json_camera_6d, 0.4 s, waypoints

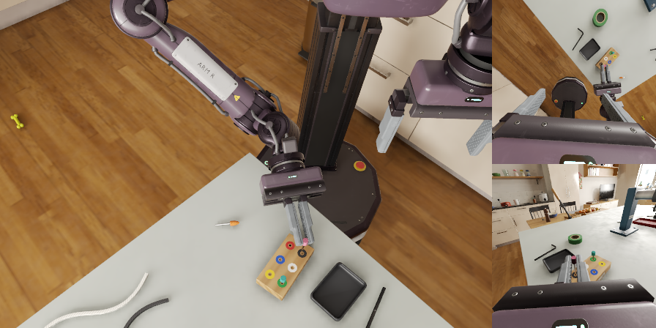R 102 130 700, 18 92 -35, -98 15 -12, 9. L 241 -27 521, -1 57 82, -100 -3 1, 110. Camera 717, 1 -57 -82
{"right": {"position": [0.102, 0.130, 0.700], "rotation": [0.061, -0.362, -0.930, -0.981, 0.149, -0.122], "gripper": 0.009}, "left": {"position": [0.241, -0.027, 0.521], "rotation": [-0.031, 0.822, -0.569, -0.999, -0.032, 0.008], "gripper": 0.110}}

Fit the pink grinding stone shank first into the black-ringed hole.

{"right": {"position": [0.104, 0.133, 0.703], "rotation": [0.058, -0.369, -0.928, -0.981, 0.152, -0.121], "gripper": 0.000}, "left": {"position": [0.241, -0.028, 0.521], "rotation": [-0.031, 0.821, -0.570, -0.999, -0.033, 0.008], "gripper": 0.110}}
